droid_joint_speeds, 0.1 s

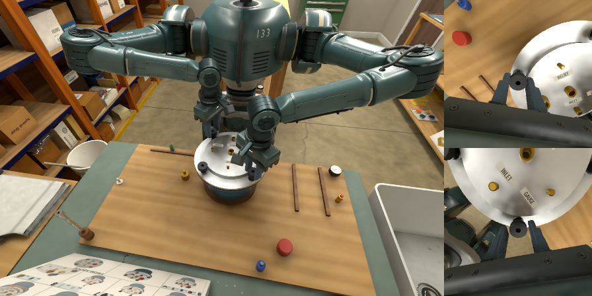R joints 102 28 -103 136 -87 77 44, 263 -70 194, 0 0 -100, 89 -46 0, 37. L joints 102 28 -107 107 -82 77 -147, 414 78 193, 0 0 -100, -69 -72 0, 28. Torso joints 486. Base. Camera 774 51 676, -67 -12 -74, -16 99 -1

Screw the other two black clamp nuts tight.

[0.10, 0.01, -0.05, 0.04, 0.04, -0.10, -2.06, 0.66, 0.08, -0.02, -0.06, 0.01, 0.06, -0.04, 1.75, 0.61, -0.007, 0.000, 0.000, 0.00]
